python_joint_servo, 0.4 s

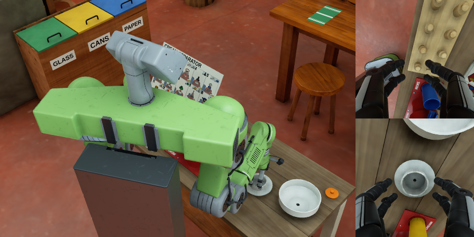R joints 13 -24 52 72 44 -125 -143, 423 -275 801, 0 0 -100, -99 10 0, 87, tips 19 -55 147, 18 49 147, -18 48 147, -18 -48 147. L joints 10 6 42 59 130 134 -78, 542 280 859, 0 0 -100, 95 -31 0, 42, tips 18 29 147, 18 -29 147, -18 -29 146, -18 29 147. Torso joints 733. Base. Camera -713 -381 2174, 69 27 -68, 30 -95 -7
right.servo_j([0.225, -0.418, 0.912, 1.256, 0.765, -2.175, -2.504])
right.gripper.move(0.087)
right.move_thumb(0.019, -0.055, 0.147)
right.move_index(0.018, 0.049, 0.147)
right.move_middle(-0.018, 0.048, 0.147)
right.move_ring(-0.018, -0.048, 0.147)
left.servo_j([0.178, 0.097, 0.725, 1.023, 2.277, 2.340, -1.361])
left.gripper.move(0.042)
left.move_thumb(0.018, 0.029, 0.147)
left.move_index(0.018, -0.029, 0.147)
left.move_middle(-0.018, -0.029, 0.146)
left.move_ring(-0.018, 0.029, 0.147)
torso.move(0.733)
base.move(0.000, 0.000, 0.000)

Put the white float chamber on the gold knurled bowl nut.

right.servo_j([0.225, -0.398, 0.863, 1.245, 0.727, -2.111, -2.541])
right.gripper.move(0.067)
right.move_thumb(0.019, -0.043, 0.147)
right.move_index(0.018, 0.031, 0.145)
right.move_middle(-0.018, 0.032, 0.145)
right.move_ring(-0.018, -0.030, 0.145)
left.move_index(0.018, -0.030, 0.147)
left.move_middle(-0.018, -0.029, 0.147)
